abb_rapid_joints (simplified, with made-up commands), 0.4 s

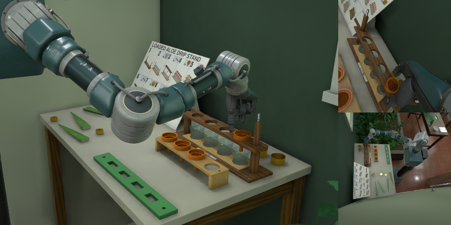R joints 39 51 -30 87 70 -67 -21, 601 -289 150, 2 -3 -100, 81 59 -1, 70, tips 15 4 124, 24 89 125, 7 89 125, -10 40 60, -22 40 54. Torso joints 769. Base. Camera -92 -1174 595, 44 83 -35, 89 -46 1
MoveAbsJ [39.0,51.4,-30.1,87.4,70.1,-67.2,-21.2], v10, fine, tool0;
g_MoveTo 70.0;
Set_thumb [15.3,3.8,124.3];
Set_index [23.6,88.7,125.2];
Set_middle [6.6,88.7,125.3];
Set_ring [-9.9,40.3,60.2];
Set_little [-21.9,40.5,54.1];
Set_torso [768.8];
Set_base [0.0,0.0,0.0];

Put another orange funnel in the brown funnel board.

MoveAbsJ [24.3,62.7,-27.0,106.3,72.1,-60.8,-10.8], v300, fine, tool0;
g_MoveTo 71.9;
Set_thumb [15.4,3.4,124.3];
Set_index [23.6,90.0,125.1];
Set_middle [6.6,90.0,125.2];
Set_ring [-10.1,40.4,64.0];
Set_little [-20.5,38.8,58.9];
Set_base [-0.2,0.2,0.0];
